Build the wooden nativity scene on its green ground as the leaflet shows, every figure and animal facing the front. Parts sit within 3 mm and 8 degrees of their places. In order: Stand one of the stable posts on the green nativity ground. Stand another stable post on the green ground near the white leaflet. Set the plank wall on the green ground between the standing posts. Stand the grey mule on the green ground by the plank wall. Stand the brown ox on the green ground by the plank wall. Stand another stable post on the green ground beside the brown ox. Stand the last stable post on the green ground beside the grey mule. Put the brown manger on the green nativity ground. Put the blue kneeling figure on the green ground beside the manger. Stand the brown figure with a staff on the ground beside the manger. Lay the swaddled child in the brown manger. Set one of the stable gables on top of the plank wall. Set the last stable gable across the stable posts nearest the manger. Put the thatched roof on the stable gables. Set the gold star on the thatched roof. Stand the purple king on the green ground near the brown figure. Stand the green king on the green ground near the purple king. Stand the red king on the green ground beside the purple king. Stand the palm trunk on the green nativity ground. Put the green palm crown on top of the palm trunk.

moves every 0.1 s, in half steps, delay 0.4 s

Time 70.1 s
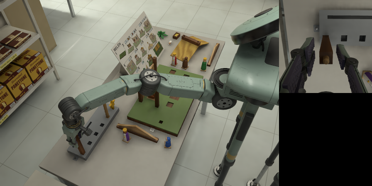C548 R411747405484598508544500590040e496705448

hold
hold
R502500500500500500460
hold
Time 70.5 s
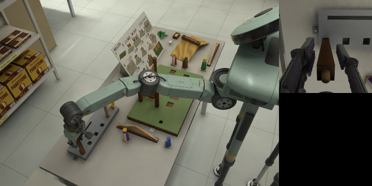C548 R411754405484598508544500590040e495708450

hold
hold
hold
hold
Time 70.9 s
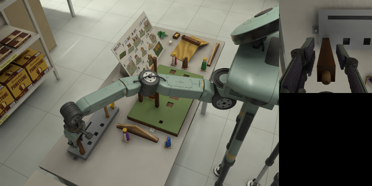C548 R411754405484598508544500590037e495708450

hold
hold
hold
hold
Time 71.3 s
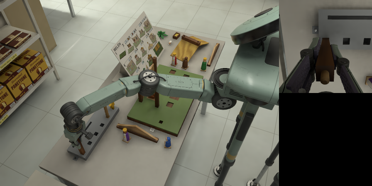C548 R411754405484598508544500590018e495708451

hold
hold
R500476500
R500452502
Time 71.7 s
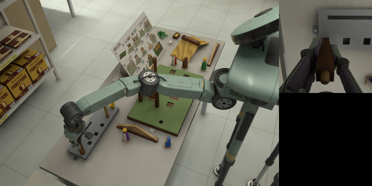C548 R411754405484598508544500590017e495708451

R506448504500502500500
R514460511500506500500
R535468531498514498500
R560472554496522498500
R579474571496528498500
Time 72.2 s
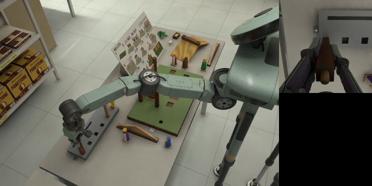C548 R411750405484598507544500590017e495706449

R593476581496532496500
R595480583496534494500
R595482583496534494500
R595482583498534494500
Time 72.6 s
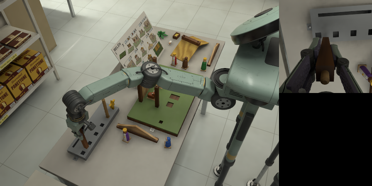C548 R418741411484598508552501585017e498700460

R597482583498536494500
R599482584498536494500
R595484583498534494500
R595486583500534494500
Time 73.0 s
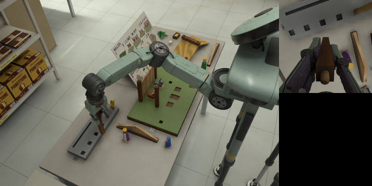C548 R438736429488599508571503570017e508694486

R597486583500536496500
R597486583500536496500
R597490585500536494500
R595494585500534494500
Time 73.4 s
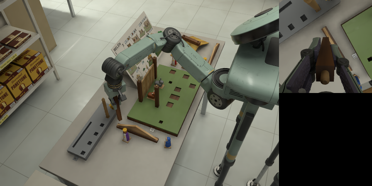C548 R459733447492599509587502550017e525690505

R595498585500534494500
R591502583502534496500
R587508581502534496500
R583516581502532496500e607512524
